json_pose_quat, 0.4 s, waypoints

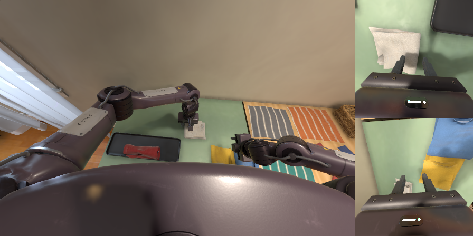R 303 -290 922, 42 -4 -91, -91 -9 -41, 46. L 449 -63 835, 0 0 -100, 6 100 0, 47. Base. Head 0 60. Camera 121 -3 1508, 49 0 -87, 0 -100 0
{"right": {"position": [0.303, -0.290, 0.922], "rotation": [0.128, -0.717, 0.663, -0.172], "gripper": 0.046}, "left": {"position": [0.449, -0.063, 0.835], "rotation": [0.001, -0.030, -1.000, 0.000], "gripper": 0.047}, "base": [0.000, 0.000, 0.000], "head": [0.001, 1.051]}

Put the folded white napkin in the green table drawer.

{"right": {"rotation": [0.129, -0.717, 0.663, -0.172]}, "left": {"position": [0.450, -0.060, 0.795], "rotation": [0.001, -0.030, -1.000, 0.004]}, "head": [0.001, 1.049]}
